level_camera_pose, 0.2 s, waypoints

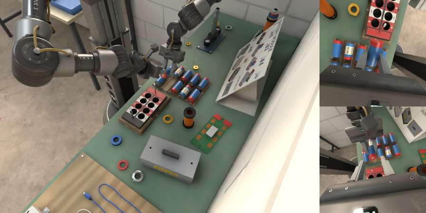R -35 693 685, 41 71 57, 81 0 -59, 46. L 8 783 756, -21 93 -29, -81 -1 58, 31. Base. Camera 1708, -3 82 57, 100 4 0
R491673421541571557581500441046 L502696439479593471419499558031 B500500500

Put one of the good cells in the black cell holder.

L501692436469586459419499559000
